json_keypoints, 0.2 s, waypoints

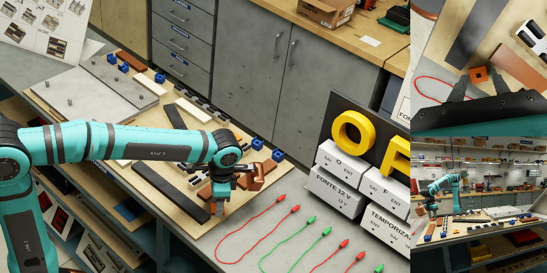R 529 -188 894, 0 0 -100, 58 81 0, 52. Camera -250 -962 2119, 51 55 -66, 77 -64 5
{"arm": {"points": [528.7, -187.7, 1013.8, 507.6, -217.1, 893.8, 549.5, -158.5, 893.7]}}

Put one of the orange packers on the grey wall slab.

{"arm": {"points": [528.2, -187.5, 1006.1, 507.2, -216.9, 886.2, 549.1, -158.3, 886.1]}}
